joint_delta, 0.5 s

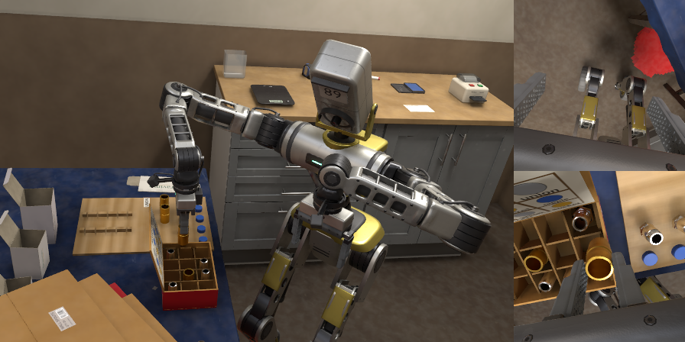R joints 115 58 -115 115 -80 81 -83, 395 -246 134, 0 -1 -100, -68 -73 1, 28. L joints 111 42 -85 110 -68 102 -109, 376 147 263, 0 0 -100, 0 -100 0, 110. Torso joints 364. Base. Camera 1248 521 995, -72 -47 -50, -59 80 11

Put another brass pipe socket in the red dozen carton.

R463380525415518475532472 L500500500500501500500500 B500500500
